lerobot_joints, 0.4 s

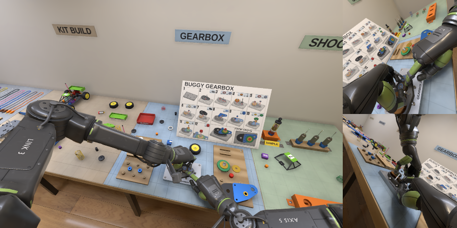R joints 63 39 -122 116 -37 -51 110, 387 -28 5, 36 31 -88, 69 54 48, 0, tips 33 78 95, 29 113 120, 5 40 64, -10 38 59, -22 38 55. L joints 83 33 -118 109 -149 33 -115, 441 31 39, 4 -6 -100, -69 72 -8, 10, tips 18 -29 106, 18 -65 107, 6 -43 74, -10 -40 66, -21 -39 59. Torso joints 450. Base. Camera 103 16 628, 74 16 -65, 21 -98 0
{"right_j1.pos": 63.3, "right_j2.pos": 38.7, "right_j3.pos": -122.4, "right_j4.pos": 115.7, "right_j5.pos": -37.5, "right_j6.pos": -50.7, "right_j7.pos": 110.3, "right_grip.pos": 0, "right_thumb_x.pos": 33.2, "right_thumb_y.pos": 78.5, "right_thumb_z.pos": 94.8, "right_index_x.pos": 28.8, "right_index_y.pos": 113.2, "right_index_z.pos": 119.9, "right_middle_x.pos": 5.5, "right_middle_y.pos": 40.4, "right_middle_z.pos": 63.8, "right_ring_x.pos": -9.7, "right_ring_y.pos": 37.6, "right_ring_z.pos": 59.0, "right_little_x.pos": -21.9, "right_little_y.pos": 37.6, "right_little_z.pos": 54.6, "left_j1.pos": 83.5, "left_j2.pos": 33.5, "left_j3.pos": -118.3, "left_j4.pos": 108.7, "left_j5.pos": -149.2, "left_j6.pos": 33.1, "left_j7.pos": -115.3, "left_grip.pos": 11, "left_thumb_x.pos": 18.0, "left_thumb_y.pos": -29.0, "left_thumb_z.pos": 106.0, "left_index_x.pos": 17.6, "left_index_y.pos": -65.1, "left_index_z.pos": 107.5, "left_middle_x.pos": 6.3, "left_middle_y.pos": -43.3, "left_middle_z.pos": 74.5, "left_ring_x.pos": -9.7, "left_ring_y.pos": -40.4, "left_ring_z.pos": 65.6, "left_little_x.pos": -21.5, "left_little_y.pos": -38.8, "left_little_z.pos": 59.4, "t1.pos": 450.2, "forward.pos": 0.0, "left.pos": 0.0, "turn_left.pos": 0.0}

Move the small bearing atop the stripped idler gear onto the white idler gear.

{"right_j1.pos": 63.9, "right_j2.pos": 37.5, "right_j3.pos": -122.7, "right_j4.pos": 114.6, "right_j5.pos": -34.3, "right_j6.pos": -50.3, "right_j7.pos": 109.0, "right_grip.pos": 0, "right_thumb_x.pos": 33.2, "right_thumb_y.pos": 78.4, "right_thumb_z.pos": 94.7, "right_index_x.pos": 28.0, "right_index_y.pos": 103.0, "right_index_z.pos": 124.0, "right_middle_x.pos": 5.5, "right_middle_y.pos": 40.4, "right_middle_z.pos": 63.7, "right_ring_x.pos": -9.8, "right_ring_y.pos": 37.5, "right_ring_z.pos": 58.4, "right_little_x.pos": -21.5, "right_little_y.pos": 36.9, "right_little_z.pos": 54.8, "left_j1.pos": 82.4, "left_j2.pos": 33.3, "left_j3.pos": -118.2, "left_j4.pos": 107.8, "left_j5.pos": -149.9, "left_j6.pos": 32.7, "left_j7.pos": -115.2, "left_grip.pos": 11, "left_thumb_x.pos": 18.0, "left_thumb_y.pos": -28.9, "left_thumb_z.pos": 106.0, "left_index_x.pos": 17.3, "left_index_y.pos": -64.9, "left_index_z.pos": 107.8, "left_middle_x.pos": 7.0, "left_middle_y.pos": -43.4, "left_middle_z.pos": 74.2, "left_ring_x.pos": -9.7, "left_ring_y.pos": -40.6, "left_ring_z.pos": 65.7, "left_little_x.pos": -20.7, "left_little_y.pos": -39.5, "left_little_z.pos": 59.5, "t1.pos": 450.0, "forward.pos": 0.0, "left.pos": 0.0, "turn_left.pos": 0.0}
